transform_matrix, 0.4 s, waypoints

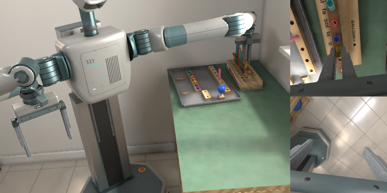R 413 -343 288, 0 0 -100, 0 -100 0, 128. L 184 861 140, 0 0 -100, 54 84 0, 12. Base. Camera 1252 -414 833, -78 42 -48, 52 84 -12
right matrix: 1.000 -0.001 -0.002 0.413 -0.001 -1.000 -0.002 -0.343 -0.002 0.002 -1.000 0.288; gripper: 0.128
left matrix: -0.842 0.539 0.000 0.184 0.539 0.842 -0.002 0.861 -0.001 -0.002 -1.000 0.140; gripper: 0.012
base: 0.000 0.000 0.000

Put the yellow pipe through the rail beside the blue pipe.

right matrix: 1.000 -0.001 -0.001 0.413 -0.001 -1.000 -0.002 -0.343 -0.001 0.002 -1.000 0.288
left matrix: -0.842 0.539 0.000 0.184 0.539 0.842 -0.001 0.861 0.000 -0.001 -1.000 0.120; gripper: 0.000
